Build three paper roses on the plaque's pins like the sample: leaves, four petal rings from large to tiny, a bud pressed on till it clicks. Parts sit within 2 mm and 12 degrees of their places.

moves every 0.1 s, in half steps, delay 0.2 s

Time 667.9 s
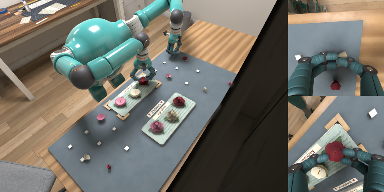C549 R485663422496600497598504519027t500476629i512522630m488517630e431609374 L533669483499600499573501569000t500510629i512496630m488496630e534617558

R500490500t500492500i500509500m500512500 L507476477503526495500
R496480497t500491502i500509502m500514502 L509486465503534495500
R486472487500498500500i500508502m500512502 L513494458505536495500
R475466472500496500500 L516498452504536493500
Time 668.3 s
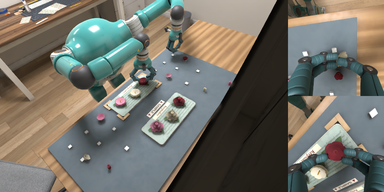C549 R485663422496600497598504519035t500472630i512526630m488521631e431609375 L534663480501600500580499560000t500510629i512496630m488497630e537615554

R458474454502490498500i500502501 L515500450502538492500i500501500m500501501
R445486441502484498500e429498457 L515500450502538492500
R436496433502480500500 L515500450502536492500e514480454
R437498432502476498500t500501500 L517500450502536492500
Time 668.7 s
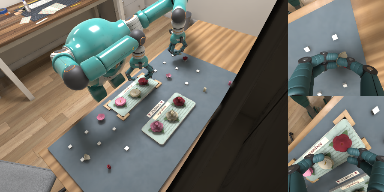C549 R479657417497600498597503523051t500465631i512533632m488533632e424607370 L537663470506600502593494536000t500510629i512496630m488496630e542611543

R437500432502474498500 L517498450500536490500
R437500432502474498500 L514500452500536492500
R437500432502472498500 L514502452500536492500
R437500432502472498500 L516502454500536492500
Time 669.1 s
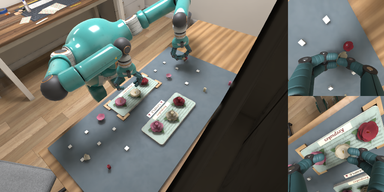C549 R465656402499600499592501539051t500465632i512533632m488533632e405610361 L540662459512599501599488509000t500510629i512496630m488497631e544608533

R437500432502472498500e404512488 L515506460498538491500
R436502433502474498500e405508496 L511514468498538491500
R436510433502476500500e408510501 L506522479498536491500
R438516434502478500500 L502528490497534493500
